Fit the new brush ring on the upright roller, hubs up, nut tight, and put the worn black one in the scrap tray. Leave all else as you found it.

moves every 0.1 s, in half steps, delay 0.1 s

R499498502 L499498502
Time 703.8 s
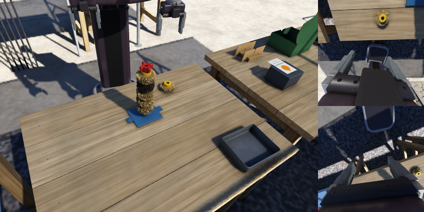C546 R428612476500600500595500532094e417491501 L520612473500600500405500469094e507500515

R499494502 L499494502
R499480502e500482500 L499480502e500482500
R499464502e500464500 L499462502e500464500
R499452502e499454502 L499450502e499456502
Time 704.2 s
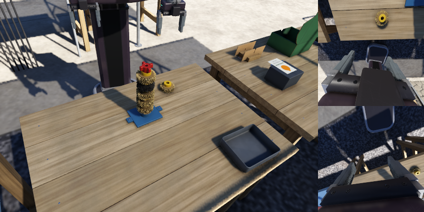C546 R428609476500600500595500532094e417489502 L520608473500600500405500469094e507498515

R499448502e496454507 L500450504e500456504
R499454502e498458503 L501454503e500458500
R501458503e501460498 L499458502e501460498
R501464503e503462495 L499464502e500462496
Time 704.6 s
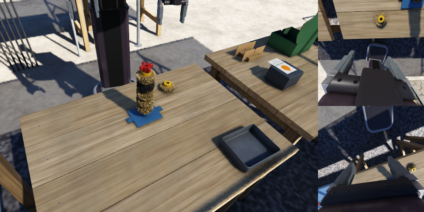C546 R428599476500600500595500532094e416479503 L520598473500600500405500469094e507489516

R499476502e505470487 L499474502e502470492
hold
hold
hold
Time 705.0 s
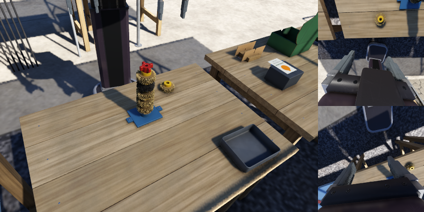C546 R428595476500600500595500532094e417473501 L520594473499600501405500469094e507482515

hold
hold
B501500499
B507499497
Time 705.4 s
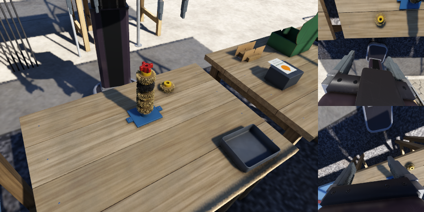C546 R428595476500600500595500532094e417473501 L520594473500600501405500469094e507483515

B516498493
B526496488
B534495484
B542494480
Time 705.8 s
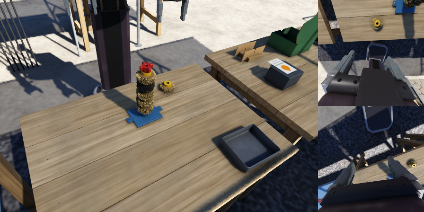C546 R428595469500600499596500529094e417473495 L519594463500600500404500471094e507483507

B549492477
B555491474
R498498499 B559491472
B561490471
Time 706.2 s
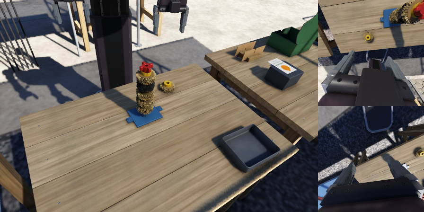C546 R424595448500600500597500522094e415473476 L515594435500600500402500478094e507483482

B562490471
B563490470
B561490471
B558491472
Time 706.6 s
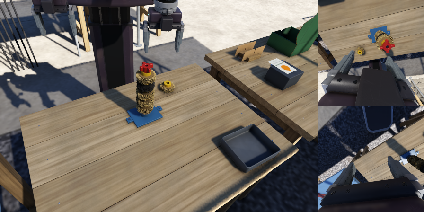C546 R418595422500600500599500514094e412473452 L508594401500600501401500487094e503483450

B554492475
B548492477
B541493480
B533495484
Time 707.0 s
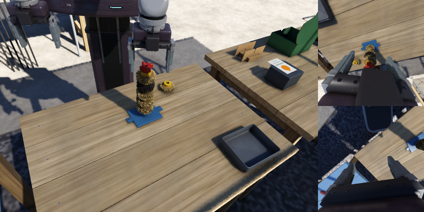C546 R411595401500600500600500506094e407473431 L499594374500600501400500494094e498482422

B525497489
B516498493
hold
hold
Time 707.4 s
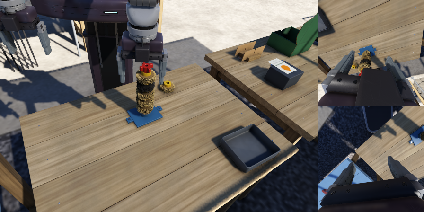C546 R407595393500600500600500503094e404473421 L494594363500600501400500498094e494482408

hold
hold
hold
hold
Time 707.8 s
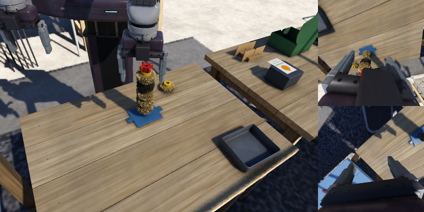C546 R408595394500600500600500503094e404473421 L494594364500600500400500498094e494482408

hold
hold
hold
R530498504500510500500 L519498519500496500500
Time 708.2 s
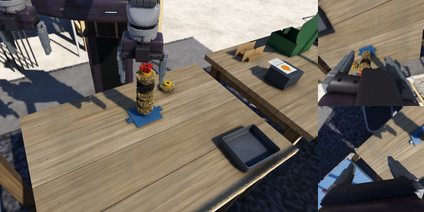C546 R407595393500600500600500503094e404473421 L494594363500600501400500498094e494482408

R561498504500522500495 L542500532500490500500
R588498504500530500500 L561500546500486500500
R605498504500536500500 L574498556500482500500
R611496506500538500500 L580498562500482500500
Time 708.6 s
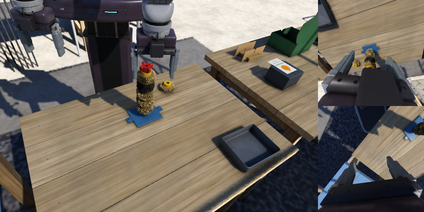C546 R422595394499600500599501486089e410474421 L504594371499600501401499489094e499481411

R610496507499538497495 L578498561499482497500
R610498507499538497500 L577498562499482497500
R609498505499538497500 L577498562501482498500
R609496505499538497500 L578498561501482498500
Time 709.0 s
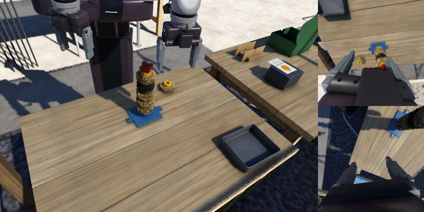C546 R446594395499600500591501458084e423476422 L522594384499600499403499476094e508478418

R611496506499538497495 L578500561501482498500
R611498506499538497500 L578498561501480498500
R611498506499538497497 L577498562501480498500
R611496506499538497500 L577498562501482498500
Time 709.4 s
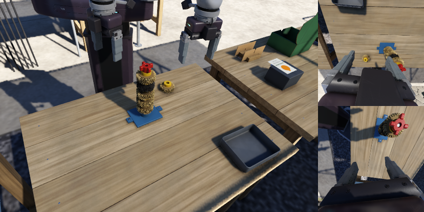C546 R470594396499600500575501434076e436481423 L539594396499600499407499462094e517477425

R606498505499538497500 L573498560501482498500
R597500505499534497500 L564498552501484498500
R583506505499530497500 L548498540502488497500
R549516504499518497500 L526498523
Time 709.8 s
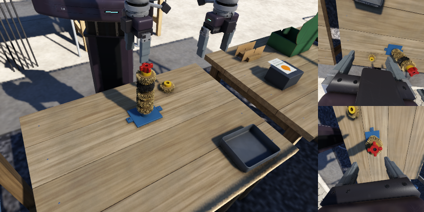C546 R492594397499600500555500417076e448489424 L554594408499600499413499451094e525477432

R518520501499506497497
R502514501501502498497 L497496501
hold
hold
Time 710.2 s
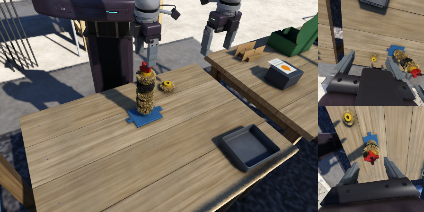C546 R496597397499600500550500413073e452493424 L556594409500600500414500450094e527477433

hold
hold
hold
hold
hold
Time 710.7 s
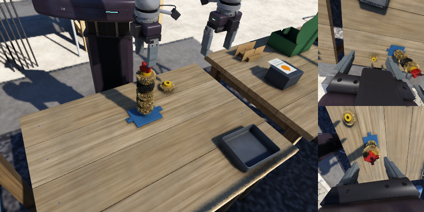C546 R497597397500600500550500413073e452494424 L556594409500600500414500450094e527477433

hold
R496498502
L496496502
R496498502
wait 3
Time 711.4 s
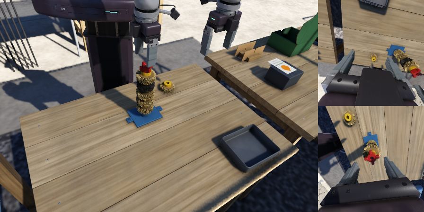C546 R496597397500600500550500413073e452493424 L556594409500600500414500450094e526477433

R502510501498498499497
R506524501
R503530502
R502530501
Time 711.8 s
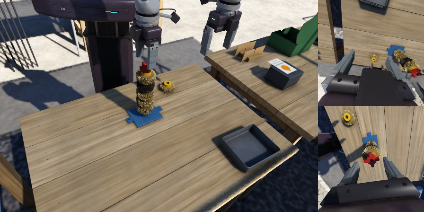C546 R497601397500600500551500414070e454495423 L556594409500600500414500450094e526477433

R499528502
R499522502
R497514501
R496504502 L498498503
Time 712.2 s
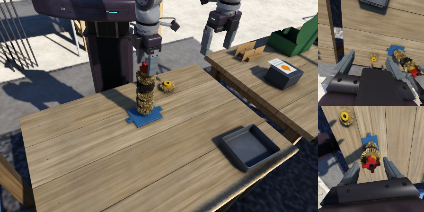C546 R497607397500600500551500414070e456499422 L556594409500600500414500450094e526477433

hold
R499498502501500498470
R499498502
hold
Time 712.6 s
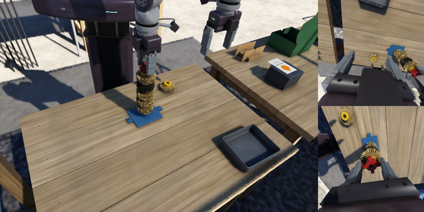C546 R498607397501600500551500414049e456500422 L556594409500600500414500450094e526477433

hold
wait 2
R498498503500456500500
R498498503500412500500
R498498503500398500500
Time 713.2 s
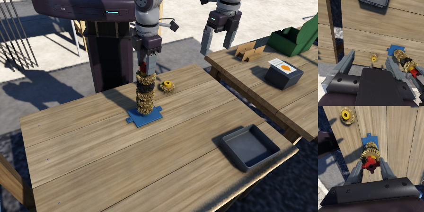C546 R498607397500600500561500421049e456500422 L556594409500600500414500450094e526477433

R498498503500398500500
R496498502500396500500
R496498502500396500500
R496498502500396500500
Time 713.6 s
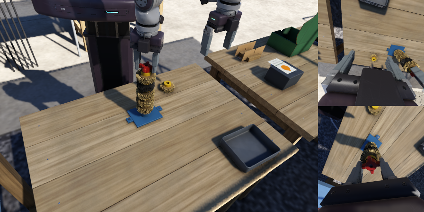C546 R498607397500600500599500487049e456500422 L556594409500600500413500450094e526477433

R495498504500398500500
R495498504500398500500
R495498504500396500500
R495498504500396500500
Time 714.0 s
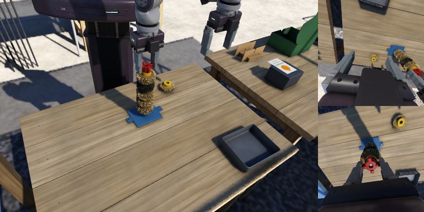C546 R498607397500600500580500560049e456500422 L556594409500600500414500450094e526477433

R495498504500396500500
R495498504500398500500
R495498501500398500500
R495498501500396500500
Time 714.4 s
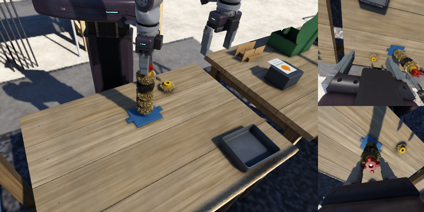C546 R498607397500600500514500599049e456500422 L556594409500600500414500450094e526477433

R495498501500396500500
R495498501500396500500
R495498501500396500500
R495498501500398500500
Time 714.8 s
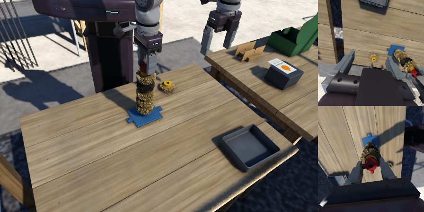C546 R498607397500600500440500580049e456500422 L556594410500600500414500450094e526477433

R495500501500404500500
R495500501500440500500
hold
hold
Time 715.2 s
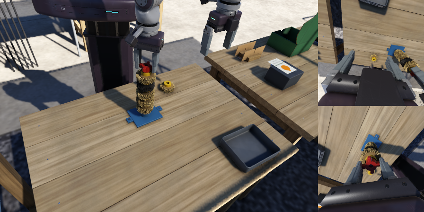C546 R498607397500600500404501528049e456500422 L556594410500600500413500450094e526477433

R496500500500500500500
hold
hold
R496500500500502500517
hold
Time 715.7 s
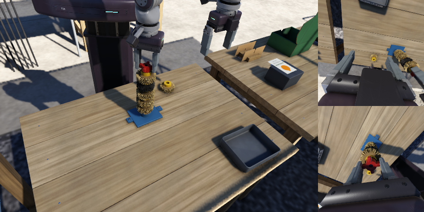C546 R498607397500600500404501527049e456500422 L556594410500600500414500450094e526477433

hold
R499498502500500500500
R499498502500508500500
R498498503500546500500
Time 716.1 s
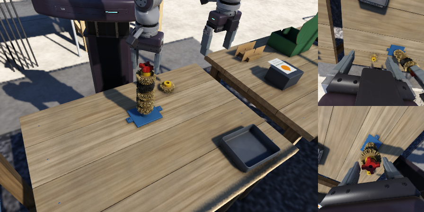C546 R497607397500600500404500528066e456500422 L556594409500600500413500450094e526477433

R498498503500588500500
R497498501500606500500
R497498501500610500500
R499498502500610500500
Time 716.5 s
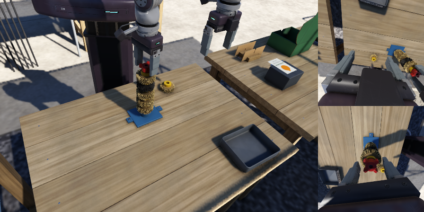C546 R497607397500600500440500580066e456500422 L556594409500600500414500450094e526477433

R499498502500610500500
R496498502500610500500
R496498502500610500500
R499498502500610500500
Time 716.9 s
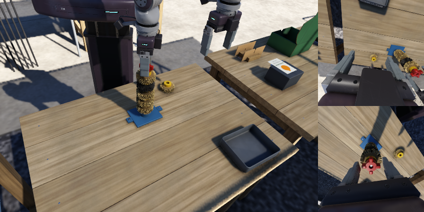C546 R497607397500600500519500598066e455500422 L556594409500600500414500450094e526477433

R499498502500610500500
R499498502500612500500
R497498501500610500500
R496498502500610500500
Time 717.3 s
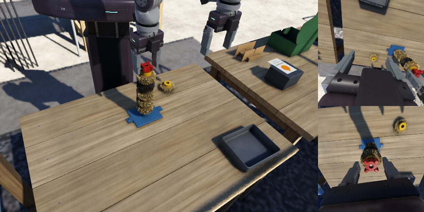C546 R498607397500600500586500552066e455500422 L556594409500600500414500450094e526477433

R498498503500610500500
R499498502500610500500
R497498501500610500500
R497498501498610499500
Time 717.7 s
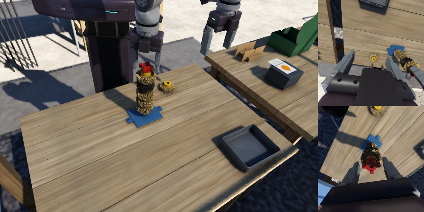C546 R497607397500600500596500472066e455500422 L556594409500600500414500450094e526477433

R499498502498610499500
R498498503500610500500
R498498503500610500500
R497500501500610500500
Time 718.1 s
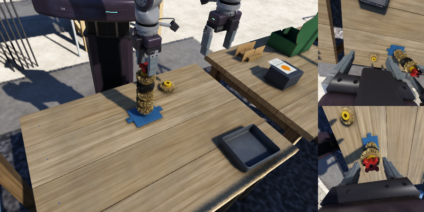C546 R497607397500600500544500410066e455500422 L556594409500600500414500450094e526477433

R499498502500606500500
R499498502500578500500
R499496502498546499500
R498496503498522499500
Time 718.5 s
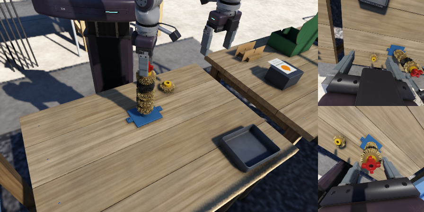C546 R498607397500600500479500402066e455500422 L556594409500600500414500450094e526477433

R498498503
hold
R497498501500500500474
hold
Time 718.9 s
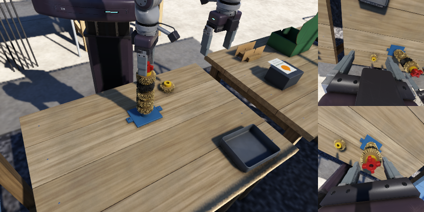C546 R498607397501600500473500404066e455500422 L556594409500600500414500450094e526477433

hold
hold
R498498503500492500500e507496497 Le502500501
R498498503500456500500
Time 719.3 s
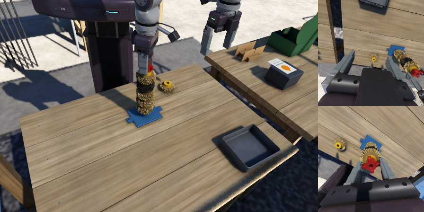C546 R497607397500600500473500404049e455500422 L556594409500600500413500450094e526477433

R498498503500416500500
R498498503500398500500
R498498503500396500500
R498500503500396500500
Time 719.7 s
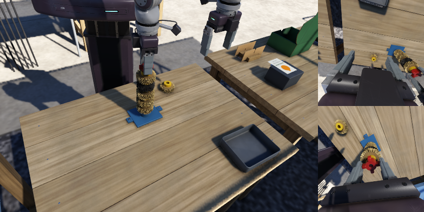C546 R497607397501600500533500406049e456499422 L556594409500600500413500450094e526477433

R498500503500396500500
R498500503500396500500
R498500503500396500500
R497500505500396500500
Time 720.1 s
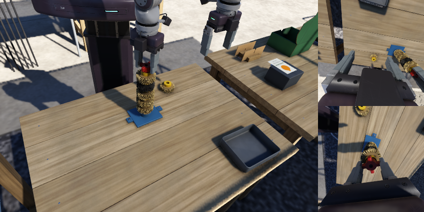C546 R498607397501600500590499457049e456499422 L556594409500600500414500450094e526477433

R497500505500396500500
R497500505500396500500
R497500505500396500500
R497500505500396500500
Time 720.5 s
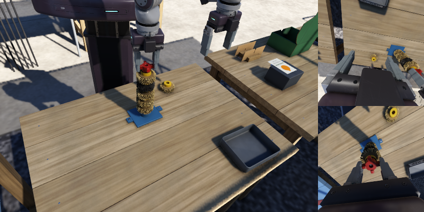C546 R498607397501600500594500533049e456499422 L556594409500600500414500450094e526477433

R497500505500396500500
R495500504500396500500
R495500504500396500500
R495500504500398500500
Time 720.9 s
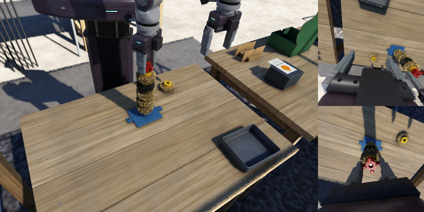C546 R498607397500600500543500590049e456499422 L556594409500600500414500450094e526477433

R495500504500396500500
R495500504500396500500
R495500504500396500500
R496500502500396500500
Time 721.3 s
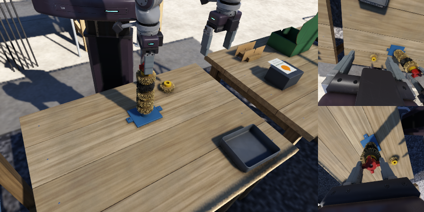C546 R498607397500600500467500594049e456499422 L556594409500600500414500450094e526477433

R496500502500396500500
R496500502500396500500
R496500502500404500500
R496500502500440500500
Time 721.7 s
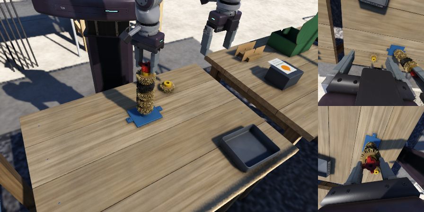C546 R498607397500600500410500544049e456499422 L556594410500600500413500450094e526477433

R496502502500478500500
hold
hold
R496502502500500500517
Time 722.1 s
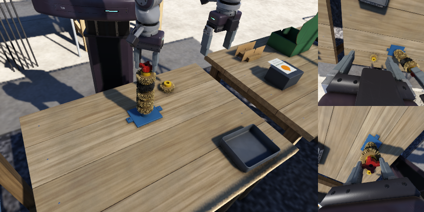C546 R498607397500600500404500527049e456499422 L556594409500600500414500450094e526477433

hold
hold
hold
R499496502500510500500
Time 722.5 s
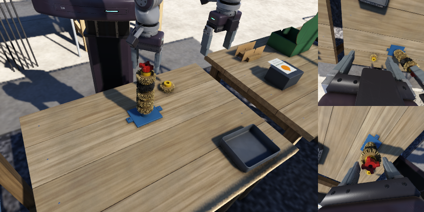C546 R497607397500600500404500527066e456500422 L556594409500600500413500450094e526477433

R499496502500548500500
R497498501500588500500
R497500501498606499500
R499498502498610499500
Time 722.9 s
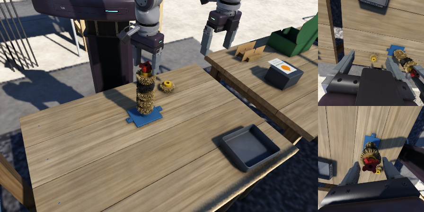C546 R498607397500600500425500566066e456500422 L556594409500600500414500450094e526477433

R499498502500610500500
R497498501500610500500
R497498501500610500500
R498498503500610500500
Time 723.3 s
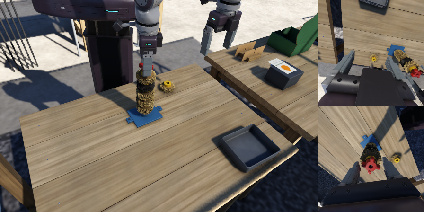C546 R498607397500600500498500600066e456500422 L556594409500600500414500450094e526477433

R498498503500610500500
R499498502500610500500
R497498501500610500500
R497498501498610499500
